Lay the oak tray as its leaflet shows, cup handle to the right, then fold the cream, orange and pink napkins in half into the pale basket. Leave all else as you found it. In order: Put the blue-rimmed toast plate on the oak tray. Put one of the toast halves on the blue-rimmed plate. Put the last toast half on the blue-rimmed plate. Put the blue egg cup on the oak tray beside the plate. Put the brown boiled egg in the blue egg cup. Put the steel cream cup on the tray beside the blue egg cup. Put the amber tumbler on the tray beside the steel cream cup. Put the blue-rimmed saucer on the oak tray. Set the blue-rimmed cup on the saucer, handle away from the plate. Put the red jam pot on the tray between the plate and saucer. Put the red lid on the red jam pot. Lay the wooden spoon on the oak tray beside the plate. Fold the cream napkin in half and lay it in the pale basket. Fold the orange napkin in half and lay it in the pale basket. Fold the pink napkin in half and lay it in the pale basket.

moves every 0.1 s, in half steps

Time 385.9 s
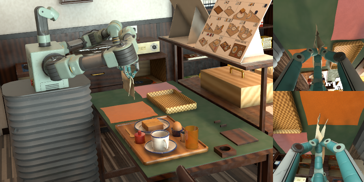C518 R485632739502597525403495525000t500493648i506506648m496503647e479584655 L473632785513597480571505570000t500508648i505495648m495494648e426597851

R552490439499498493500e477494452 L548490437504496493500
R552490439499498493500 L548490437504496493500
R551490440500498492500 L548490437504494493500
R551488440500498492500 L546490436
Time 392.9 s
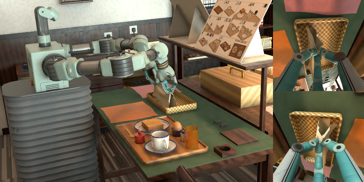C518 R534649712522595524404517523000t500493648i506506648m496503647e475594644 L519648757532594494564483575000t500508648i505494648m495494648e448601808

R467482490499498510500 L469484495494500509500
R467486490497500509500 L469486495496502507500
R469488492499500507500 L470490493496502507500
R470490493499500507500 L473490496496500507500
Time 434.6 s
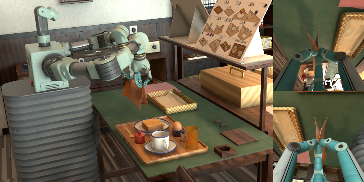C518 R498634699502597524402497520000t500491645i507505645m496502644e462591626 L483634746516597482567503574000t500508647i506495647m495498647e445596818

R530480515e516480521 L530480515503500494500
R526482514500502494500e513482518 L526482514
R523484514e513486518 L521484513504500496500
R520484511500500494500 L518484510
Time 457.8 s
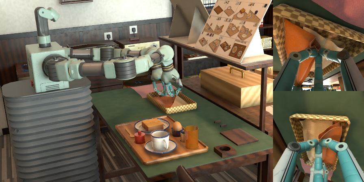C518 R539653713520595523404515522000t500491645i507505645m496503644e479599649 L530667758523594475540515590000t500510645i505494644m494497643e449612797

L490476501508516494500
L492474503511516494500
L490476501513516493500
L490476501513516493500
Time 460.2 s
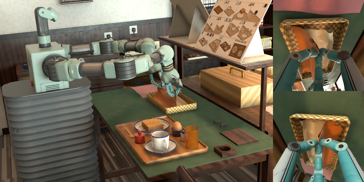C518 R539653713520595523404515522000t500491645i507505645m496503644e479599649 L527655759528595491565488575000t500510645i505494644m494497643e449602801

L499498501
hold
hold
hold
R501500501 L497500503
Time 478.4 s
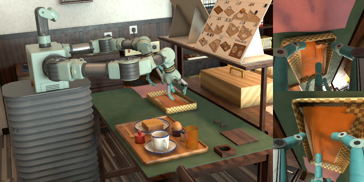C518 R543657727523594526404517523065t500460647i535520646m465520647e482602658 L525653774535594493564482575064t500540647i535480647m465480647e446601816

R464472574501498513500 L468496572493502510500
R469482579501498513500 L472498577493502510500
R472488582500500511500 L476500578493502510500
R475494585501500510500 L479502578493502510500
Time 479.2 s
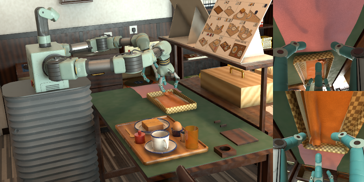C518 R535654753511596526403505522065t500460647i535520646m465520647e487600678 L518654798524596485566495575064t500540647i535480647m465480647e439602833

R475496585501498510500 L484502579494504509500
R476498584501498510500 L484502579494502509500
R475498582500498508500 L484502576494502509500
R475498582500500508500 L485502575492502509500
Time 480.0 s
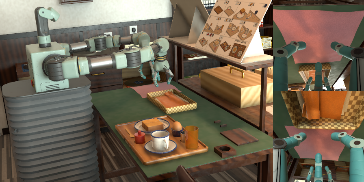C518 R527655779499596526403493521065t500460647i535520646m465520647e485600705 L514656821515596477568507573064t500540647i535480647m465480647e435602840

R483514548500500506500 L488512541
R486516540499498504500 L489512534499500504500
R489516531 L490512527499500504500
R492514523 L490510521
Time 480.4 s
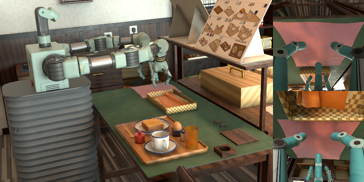C518 R526658786496597526403491520065t500460647i535520646m465520647e483601714 L513658827512596476568509572064t500540647i535480647m465480647e434603841

R492512514500500503500 L492508514
R493508507 L493504507
hold
hold
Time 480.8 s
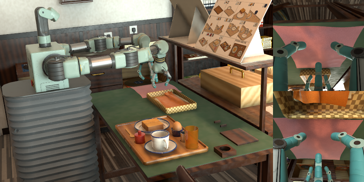C518 R525660787495597526403490521065t500460647i535520646m465520647e482603717 L512659829512596476568510572064t500540647i535480647m465480647e434603841

L496498499
R497496497
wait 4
R496498493 L496498493
hold
hold
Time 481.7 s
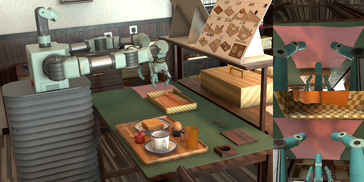C518 R525660787495597526403490521065t500460647i535520646m465520647e482603717 L512660828511596476568510572064t500540647i535480647m465480647e434603841

hold
hold
R496504499503500500500 L496504499497500500500
R496510499506500503500 L497510500493500501500
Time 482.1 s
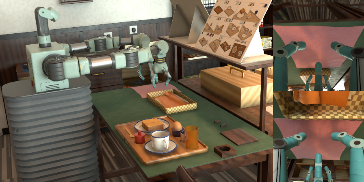C518 R525660787495596526403490520065t500460647i535520646m465520647e482603717 L512660828511596476568510572064t500540647i535480647m465480647e434604841

R496518499509500506500 L499518501490500501500
R497522500510500507500 L499520501489502500500
R496524501511500506500 L497522500487502499500
R496522501511500506500 L496522501487502499500
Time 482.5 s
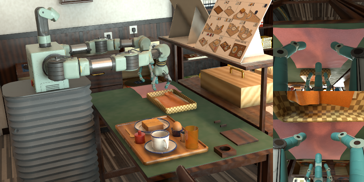C518 R525664788492595531403485520065t500460647i535520646m465520647e483606716 L513664829511595469569515571064t500540647i535480647m465480647e435606839

R494520500511500506500 L496520501489500500500
R496520499509498506500 L496518501490500499500
R496518499 L496516499
R496516499 L496516499
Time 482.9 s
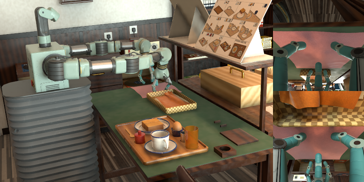C518 R525667788489593535403481518065t500460647i535520646m465520647e483610715 L513667829511593464569518570064t500540647i535480647m465480647e436609838

R494514500 L494516497
R496512499 L494514497500500500500
R497510497 L493512496
R496510496 L494508497
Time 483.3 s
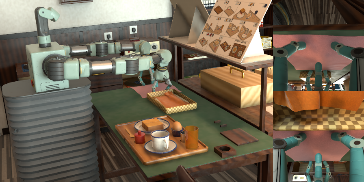C518 R525670788489593535403481518065t500460647i535520646m465520647e483611716 L513670829511593464569519570064t500540647i535480647m465480647e436611837

R496508496 L494508497
R494508497 L494506497
L493506496
R494506497
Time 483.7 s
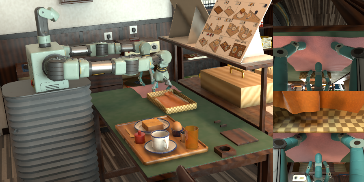C518 R525671788489593535403482518065t500460647i535520646m465520647e483612716 L513671829511593464569518570064t500540646i535480646m465480647e436611837

Rt500499500
L494506497
Ri500500501
hold
hold
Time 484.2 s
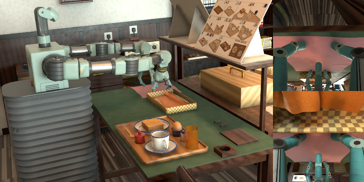C518 R525671788489593535403482518064t500460647i535520646m465520647e482612716 L513671829511593464569518570064t500540646i535479646m465480647e436611837

R494506494t500504500i497498501m504498500 L491506497t500496501i497502501m504502500
R493506493t500512500i490494500m510494500 L489506497t500488500i490506500m511506500
R490506493i490494500m510494500 L486508497
R490506493t500511500i490493500m510494500 L486508497t500487500i490507500m510506500
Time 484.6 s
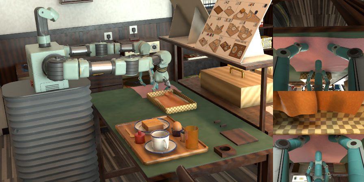C518 R524671787489593535403482518046t500470647i527517647m473515647e483612715 L512671830512593465569518570046t500531647i527483647m474485647e435612838

R490506493t500504499i495496499m506497499 L486506497t500494500i496503500m505503500
R489504492t500512496i486491494m515491494 L484506499t500495500i496503500
R487504490t500520492i478487489m522487488 L482506499t500495498i494504498m506504498
R487504490t500519492i478487489m522487488 L482506499t500488495i486508494m515509493
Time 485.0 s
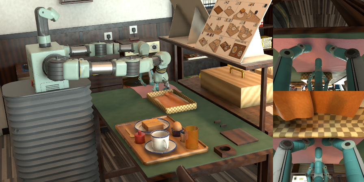C518 R523672786489593535403482518009t500485642i511506640m491505640e484613712 L511671830512593465569518570033t500525646i521488646m480488646e434612841

R489500492t500511496i487493494m513493494 L482506499t500499500i499501500m499500500
R489498492t500486506i515509508m484510509 L483502497m496497502
Lt500507503
Ri514509507 Lt500506503i504498502
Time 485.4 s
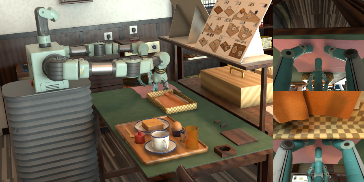C518 R522672786489593535403482518025t500479645i518510645m482510645e484613709 L509672829512593464569518570031t500523646i520489646m479488647e432613844

Rt500494502 Lt500506502i503498501
Ri504502502 Lt500505502i503498501m499500500
R499498499i504502502 L497498500500500500500t500505502i503498501
Rt500496501i505502502 Lt500506502
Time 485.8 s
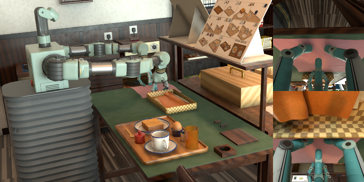C518 R522672785489593536403482518031t500477645i520512646m478513647e484613709 L509671829512593464569518570033t500524646i521487646m478487647e432613844

Rt500495501
R496500499t500495501i505502502 Lt500506502i503499501
L496500499
Rt500492501i510505501m496502500 Lt500509502i506497501m497498500
R499498499501502496500t500484501i517510501m490505500 L499498499503498497500t500518501i513493501m491494500
R500494500500502492500t500483500i518510500 L499496499506498494500t500520500i514492500m491495500
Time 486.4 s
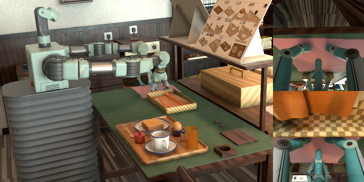C518 R522671786489593536403482518042t500470646i525514646m475514647e484613709 L509671829512593464569518570041t500529647i525485647m475486647e431613844

R503492500501504487500t500485500i517509500 L501496499507496493500t500519500i514493500
R501492501500504486500t500493500i514507500m497502500 L501496499507496490500i511495499
R501494501501504484500t500503501 L500494497508496489500t500504499i504499500m502501499
R500494503500502486500t500507501i507503501 L500494497510498487500t500487498i490507498m512507496
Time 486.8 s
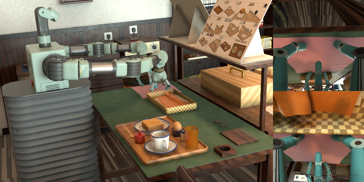C518 R523670786496593536403488520065t500456646i536522646m469518647e485612706 L510671829516593467569513571065t500547647i533480646m469482647e429613847

R500498503500502489500i505501501 L501496496507498490500t500477496i479514494m521512492
R503500503i503499501 L506498497t500474494i473516490m524514489
R501504501i500498501 L504500496t500501501i506496502m490494503
R501506501i498497501 Li515491505
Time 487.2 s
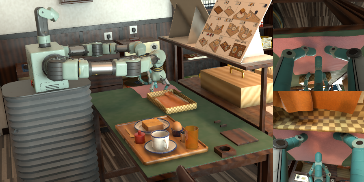C518 R523670787501593536403493521064t500463647i540524646m468518647e485612706 L511670829521593471568507573018t500524643i513492640m489494639e428613849

R500508500i496495501 L500502497
R500510500i495494501 L499504499
Ri494493501
Ri493492501 Li504498501
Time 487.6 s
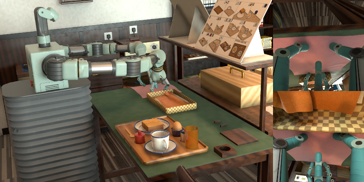C518 R523670787501594535403493521062t500463647i538523647m468518647e485612706 L511671829521593471568507573054t500537646i528484645m469482647e428613848

Ri492492501 Li505497502
Ri491491501 Li506497502
Ri493492500 Li507497502
Ri495493500 Li507497502
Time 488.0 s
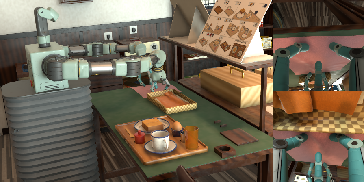C518 R523670787501594535403493521057t500463647i531519647m468518647e485612707 L511671829521593471568507573054t500537646i528483646m469482647e428613848

Li508497502
Ri498495500 Li509496502
hold
Ri500496500 Li510496503
R501504501 L497502500i510496503
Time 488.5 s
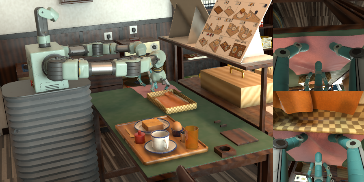C518 R524670787501593536403493521055t500463647i529517647m468518647e485612706 L511671829521593471568507573055t500537646i529483646m469482647e428613848

R504504501i501496500 L500504500i511495503
R507504501i502497500 L501504501i511495502
R509504503i503497500 L504504501i512495502
R510504501 L506506503
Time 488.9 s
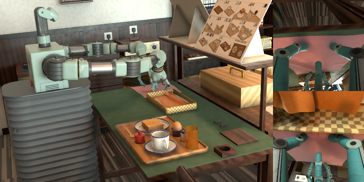C518 R524671787501593536403493521055t500463647i529517646m468518647e485612707 L512670829521593471568507573056t500537646i530481646m469482647e429613847

R511504503i503497500 L509506503i512497502
R513504501i503497500 L510506504
R514504503 L510506504
R514504503i503496500 L510508504i509501502
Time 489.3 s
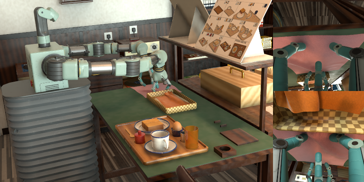C518 R526670788501593536403493521057t500463647i531519646m468518647e484612709 L514670830521593471568508573060t500537646i533477647m469482647e431613845

R514504503 L510508504i508503502
R514504503 L511508506i507505502
R514504503i502495501 L511510506i505507501
R514504503i502494501 L513510507i503509501
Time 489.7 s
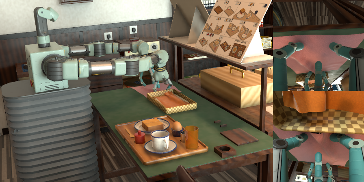C518 R528670788501593536403493521058t500463647i532519646m468518647e484612712 L515670830520593471568508573063t500537646i536472648m469482647e433612842

R514504503 L511510506i501511501
R511506503 L511512506i499513500
R510506501 L510512504i497514500
Ri501493501 Li496516500
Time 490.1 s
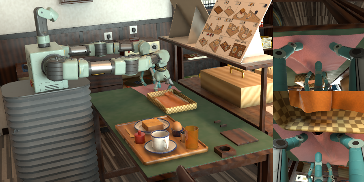C518 R529670789501593536403493521058t500463647i533520647m468518647e483612714 L516670830520593471568509573062t500537646i536473647m469482647e435612839

Li496516499
Ri500492500 Li498516499
L501508501i499515499
Li501512499
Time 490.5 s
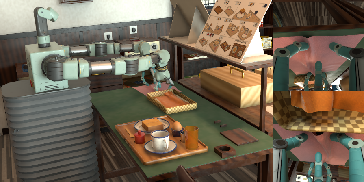C518 R529670789501593536403493521057t500463647i532519647m468518647e483612715 L517670831520593471568508573055t500537646i530485646m469482647e435612838

Ri500493500
Li502506500
Li504504501
Li505503501
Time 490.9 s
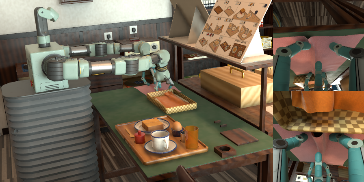C518 R529670789501593536403493521057t500463647i531518646m468518647e483612715 L517670831521593471568507573053t500537646i529489645m469482647e435612839

Li506502501
Rt500502500i498497500m502499500 L499502501t500499500i498498501m502501500
R501504499t500509498i490494497m510494497 L499498501t500493498i490500498m510506497
R501502499t500516495i481489493m519489493 L497494500499498501500t500485496i481505494m519511493
Rt500520493i476486490m524486490 L497490497496494504500t500481494i476510490m523514490
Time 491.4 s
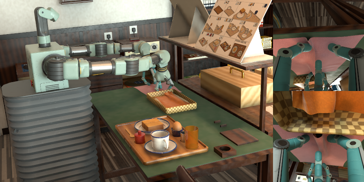C518 R530671789501593536403493521046t500468646i527515645m473515646e483612715 L518671831521593471568507573045t500533646i525488645m473485646e435612839

R497492497t500496501i505503502m495503502 L494488497493488507500t500503502i507495503m495497502
Rt500489504 L491490497490484510500
R496492496500498503500i516510507 L491496497490482513500
R496494499500498506500 L493500496489482514500t500504501
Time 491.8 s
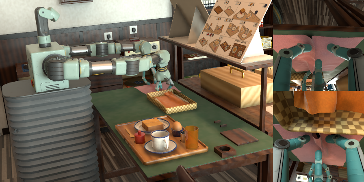C518 R530671789501593536402493521045t500468646i526515646m474515646e483612714 L518670831518593468562514577045t500532647i526486647m474485646e437611836

R496496499499498507500 L493500496492484511500i503498500
R496498499499498507500 L491498494e529498439
R494498497497498506500 L489496494497494503500e514502469
R494498497497500506500 L487498496e510504484
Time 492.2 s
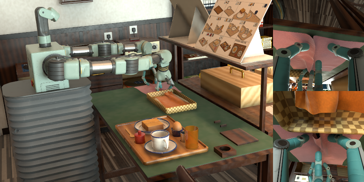C518 R530671789497594535403489520049t500467647i528516647m472516646e482611718 L518670831516592465556521581049t500533647i528484647m472484646e441611828

R494500497497500506500 L487502493e506508491
R494500497497500506500 L489504494e504508490
R496500496497498506500 L489504494e504508487
R494500497499498504500 L489504494e508506480
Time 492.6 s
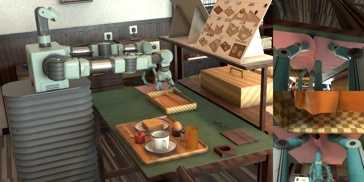C518 R530671789494594534403487520049t500467647i528517647m472516646e480611723 L518671831516592465555521581049t500532646i529484647m472484646e442611826

R494500497499500504500 Le506504480
R493500496500500503500
Ri501499500 Lt500502501
hold
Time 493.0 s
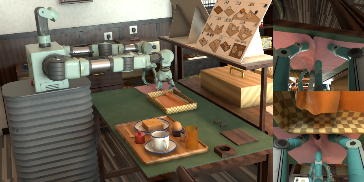C518 R530671789492594533403484519050t500467647i528517647m472516646e477610729 L518671831516592465555521581049t500532646i529484647m472484646e443610824

hold
R493498496
Ri502500500
hold
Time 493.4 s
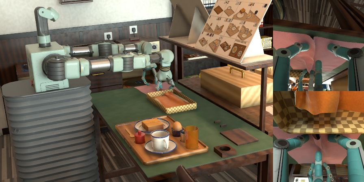C518 R530671789491594533403484519049t500467647i528516646m472516646e477610729 L518671831516592465555521581049t500532646i529484647m472484646e443610824

Rt500504500i498498500m502499500 Lt500498501i497501500m502501500
Rt500512500i491494500m510494500 L487504496t500489500i490506500m510506500e487514527
R493500493t500512500 L483504494i490506500e479520550
Rt500505500i491495500 L482506493t500493498i492505498m508504498e475522557
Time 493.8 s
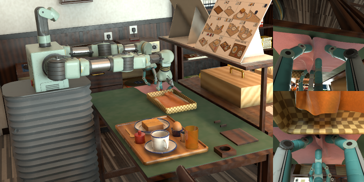C518 R530672789491594533403484519031t500478647i521512646m479512647e477611729 L518671831516592466555520581031t500523646i521488647m480488647e442611827

R494498492t500503500i496498500m504498500 L479504493t500486495i483510492m517510492
R493498490t500504498i496498498m504498498 L480502494t500480491i476514486m524514486
Rt500511495i489494494m512493494 L482500496t500482492i480512488m520512488
R493498490t500513495i487492493m514492493 L484498496t500490496i489506494m511506494
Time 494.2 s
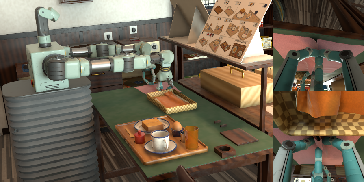C518 R531672789492594533403484519015t500485644i514508643m487507643e478611728 L516672831516592465555521581000t500509641i506498639m494498639e437614835

Ri489493494 L484498496t500512506i512492508m488492508
R493498490t500494503i506503504m494503504 L484498496
R491498492t500495503i503502503m496503503 L486498497
Rt500495503i503502504m496503504
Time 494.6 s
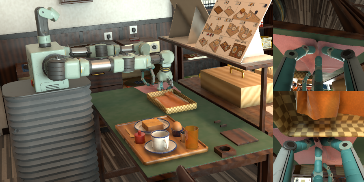C518 R531672788492594533403484519013t500485645i513507644m488506644e478611727 L515672831516592465555521581018t500517645i515492646m484491646e435615838

Rt500495502i505503503m494504503 Li503498501
Ri505503502 L493502499t500505502i503498501
hold
Rt500497501 Lt500506502i503497501
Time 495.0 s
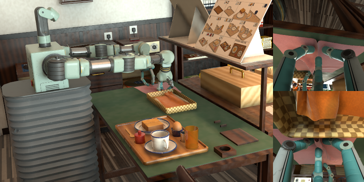C518 R531672788492594533403484519023t500481646i517510646m483510647e478611727 L514672830516592465556521581022t500518645i517490646m483490647e435615839

Li503497501
Ri502501501 Lt500507503
Rt500497501 Li503498501
L494502500t500511503i506497501m497498500
Ri502501501 L494498500t500521502i514492500m489494500
L494494500t500527501i519490500m487492500
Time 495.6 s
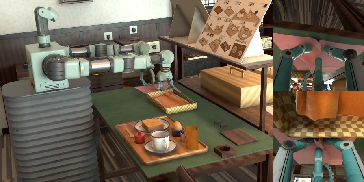C518 R531672788492594533403485519024t500480647i517510646m483510647e478611727 L514671830516592465555521581030t500522646i521487647m480489647e434615839

L497490500501496501500t500528501i519490499
L499490499501492501500t500522500i507497500
L504492496500486503500t500515500i498501500
Ri502501501 L507494493499482501500t500508500i494503500
